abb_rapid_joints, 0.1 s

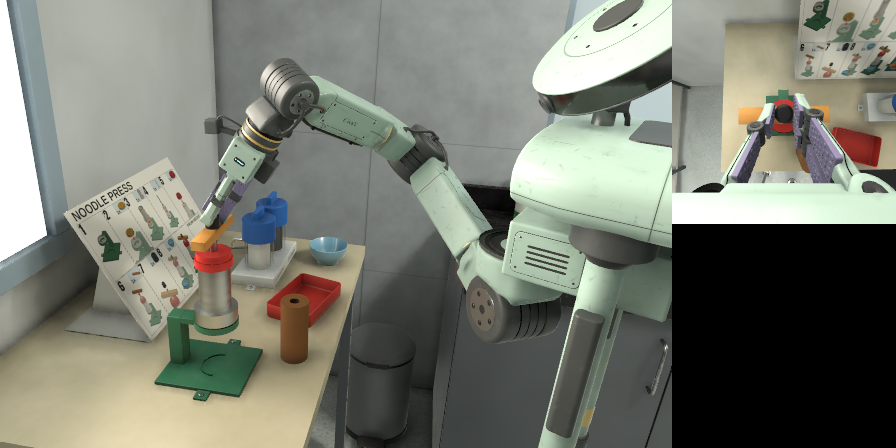R joints 37 113 -56 107 -82 94 54, 680 201 319, 48 21 -85, 40 -92 0, 23. Torso joints 617. Base. Camera 45 782 644, 52 -77 -37, -82 -57 4
MoveAbsJ [37.3,113.4,-56.3,107.4,-82.4,94.3,54.2], vmax, fine, tool0;
g_MoveTo 22.5;
Set_torso [616.8];
Set_base [0.0,0.0,0.0];

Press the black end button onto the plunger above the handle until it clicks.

MoveAbsJ [37.1,113.1,-56.9,107.2,-82.2,94.3,54.1], vmax, fine, tool0;
g_MoveTo 12.2;
